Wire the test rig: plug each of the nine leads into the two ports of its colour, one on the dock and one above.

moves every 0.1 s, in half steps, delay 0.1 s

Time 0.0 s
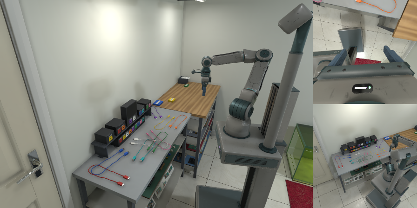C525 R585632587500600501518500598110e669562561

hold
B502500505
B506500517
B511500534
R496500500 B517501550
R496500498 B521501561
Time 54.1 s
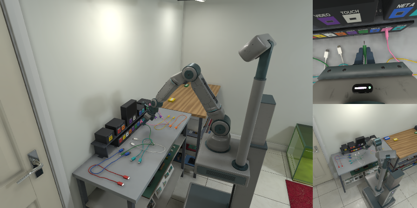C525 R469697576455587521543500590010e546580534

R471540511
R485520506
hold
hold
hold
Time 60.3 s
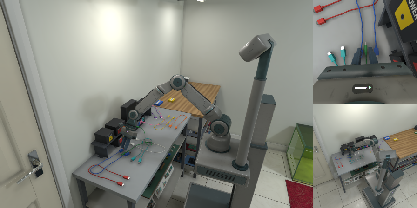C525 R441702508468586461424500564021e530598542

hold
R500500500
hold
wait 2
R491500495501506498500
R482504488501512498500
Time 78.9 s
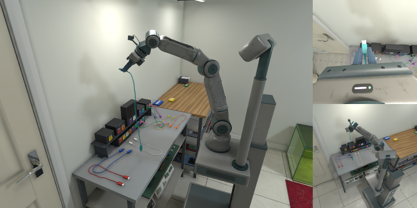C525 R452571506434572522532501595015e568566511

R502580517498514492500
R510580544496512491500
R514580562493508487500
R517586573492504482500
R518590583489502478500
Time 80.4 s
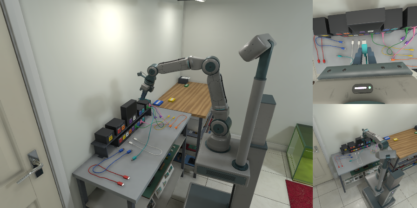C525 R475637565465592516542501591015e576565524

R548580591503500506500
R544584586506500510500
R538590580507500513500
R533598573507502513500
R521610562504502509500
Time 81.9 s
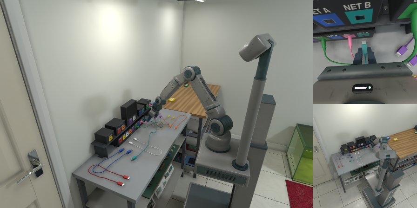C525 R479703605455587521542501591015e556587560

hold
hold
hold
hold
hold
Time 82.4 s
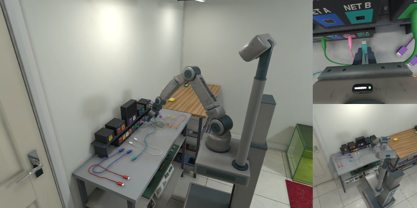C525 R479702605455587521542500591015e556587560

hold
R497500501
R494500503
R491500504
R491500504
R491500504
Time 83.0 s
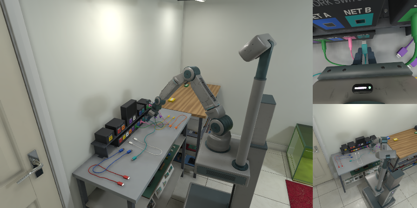C525 R478702606455587521543500591015e555588560

R491500504
R491500504
R490500506
R490500506
R491500504
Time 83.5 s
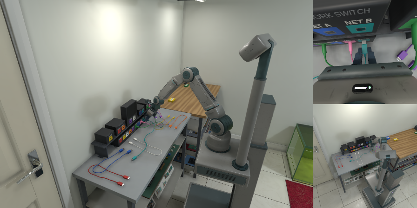C525 R475702607455587520542501591015e553589561

R488500505
R484500507
R484500507
R484500507
R479500509
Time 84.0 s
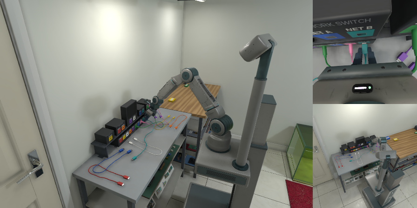C525 R474702608456588520542501591015e551590560

R476500510503500504500
R474500511
R476500510
R473500512
R469500515
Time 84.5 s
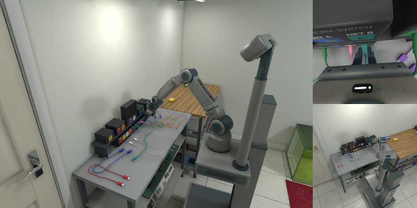C525 R473702608457588519542501591015e550591560

R496504503500500500500
hold
hold
hold
hold
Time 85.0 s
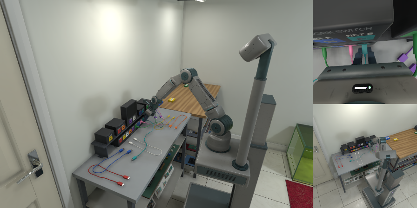C525 R473703608457588519542501591015e550591560

hold
R497502501500500500511
R503500499
R515482494
R526456487
R535434478
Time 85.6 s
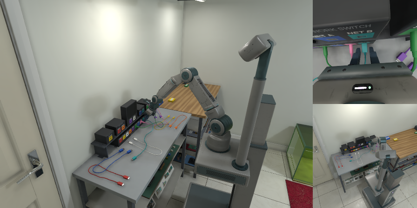C525 R475698607457588519542501591026e553587558

R544424465
R545422440
R537432413
R514454391500494500500
R492474379500488500500
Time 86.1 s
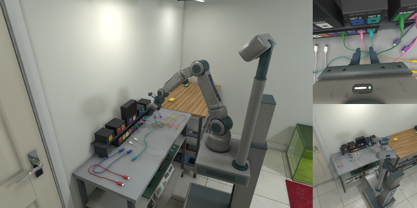C525 R485680589456588519541500591026e566572541

R477488373498472499500
R472492373498458499500
R470494376500448500500
R467498374500442500500
R466500376500440500500
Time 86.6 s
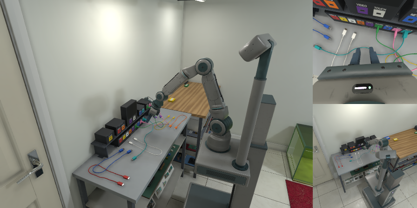C525 R477678554453588501503500600026e569569535

R466502376499438502500
R465504373497438501500
R464506375498440499500
R466514376500440500500
R468524380499442502500
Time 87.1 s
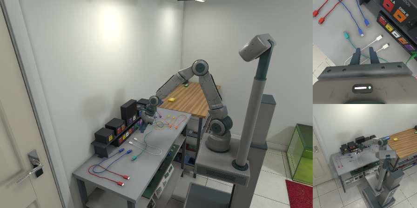C525 R468680521460588476449500586026e560574539

R472542389497448501500
R476562402498458499500
R483578431500472500500
R489580457499488502500
R494566478499496502500
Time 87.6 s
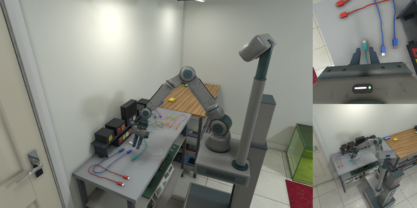C525 R462697498470588463424501565026e541587542

R495548488
R497524496
hold
hold
R500500500
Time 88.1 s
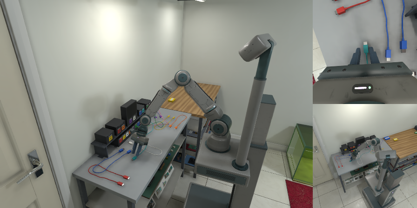C525 R462703497470588463423500564026e537590542

R498502499
R496512500499500502500
R496522500496498503500
R496528500
R497528501
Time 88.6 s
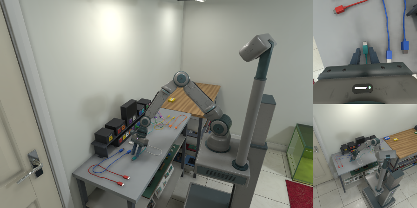C525 R460707497469587461423501564026e535594545

R500522500
R500516500
hold
hold
R500502500500500500474
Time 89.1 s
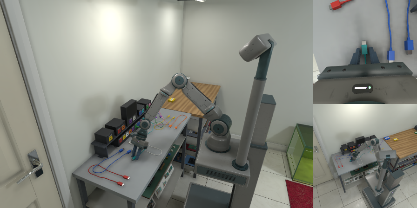C525 R460711497469587462423500564026e533596545

hold
hold
hold
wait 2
R502478501
R503452506
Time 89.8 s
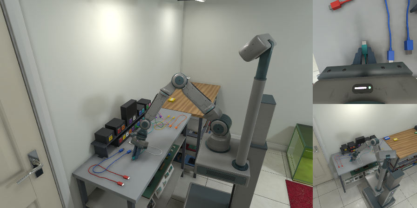C525 R460709497469587461423501564015e534595545

R510436531500504500500
R517438560500512500500
R528448591500524500500
R537462612500534500500
R541470621500542500500
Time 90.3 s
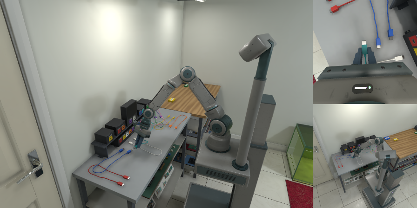C525 R466695515463587467434500575015e550584549

R542474622500548500500
R543476620500550500500
R544476618500550500500
R543476620500550500500
R542478622500550500500
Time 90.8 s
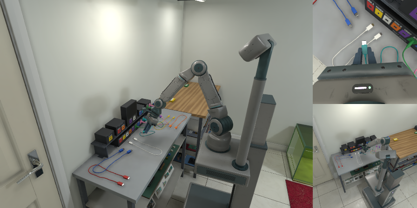C525 R478688548452587487475501597015e568575550

R540478623500550500500
R540478623501550498500
R537476623501550498500
R532478623502548501500
R520482625502546501500
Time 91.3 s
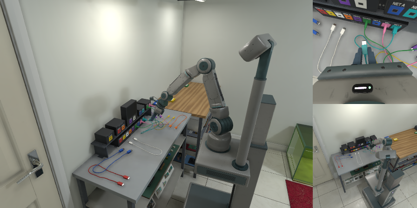C525 R489682581451587510520501598015e575571546

R506484622500540500500
R475494598501528498500
R450504573501516498500
R445510545
R456510526502502501500
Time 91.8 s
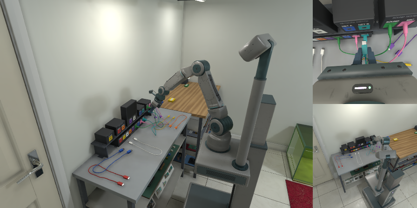C525 R482681605455587520542501591015e564577551

R476504510
R492502502
R500500500
hold
R500500500
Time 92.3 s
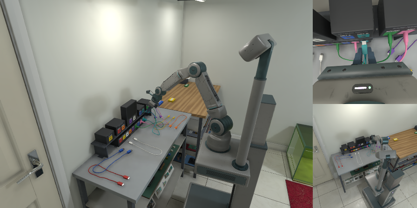C525 R479682606455587521542500591015e562578552

R497500501
R494500503
R491500504
R490498506
R489498503
R489500503
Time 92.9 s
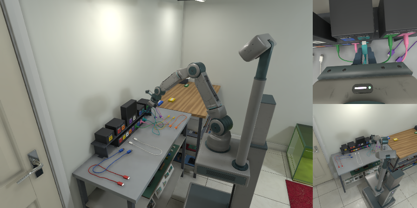C525 R477682607455587521542500591015e560579552

R491500504
R491500504
R491502504
R488502505
R485502506
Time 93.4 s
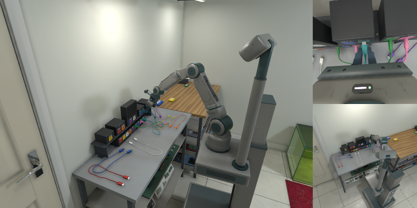C525 R475682608455587521542500591015e559581553

R485502506
R483502506
R481502510
R478502511
R476502510501500503500
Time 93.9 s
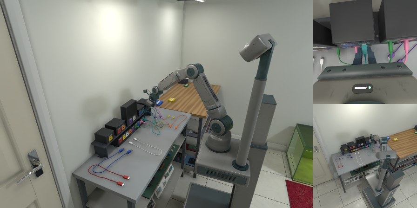C525 R473682609456587520542500591015e557582553

R476502510
R473502512
R469502515
R496504503500500500500
R495502504503500504500
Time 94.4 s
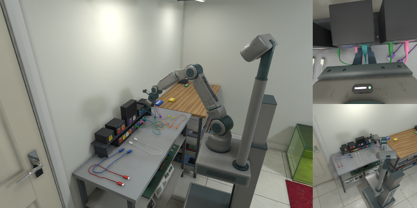C525 R473682609457588519542501591015e557582553

hold
hold
R492502502
R494502503
R494502503501500503511
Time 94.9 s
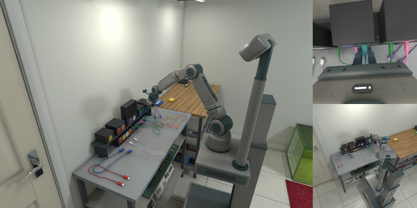C525 R473682609456588520542501591015e557582553

R496502503503500504500
R505502498
R516484493
R522464489
R522448476500504500500
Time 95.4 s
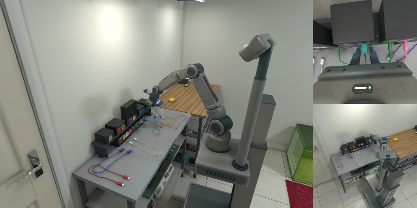C525 R475678608455587521542500591026e560579552

R521444454500512500500
R505464429500524500500e507466426
R489494409499536497500e484480422
R478516403497544496500e467492420
R477518405497550496500e459498420
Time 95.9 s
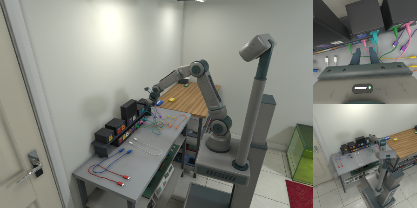C525 R475672589462587530563500577026e560572533

R481518407497554496500e458504424
R480520404498558499500e454512422
R478522399498560499500
R477520396496560498500
R477520396496560498500
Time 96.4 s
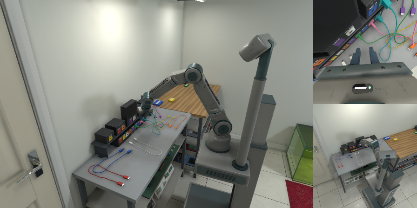C525 R469678563484589543594500535026e547576512

R479522397496562500500
R478524394497562501500
R477524396497560501500
R475526397496558500500
R474528399496560500500
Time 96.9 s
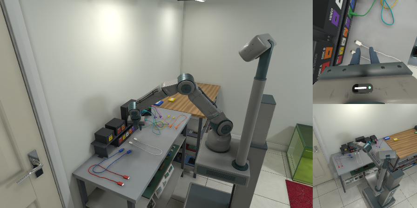C525 R463684535508590542598501480026e534588496

R470530401497560501500
R461538401497554501500
R455546411496546503500
R450556442497532501500
R454558475499518502500
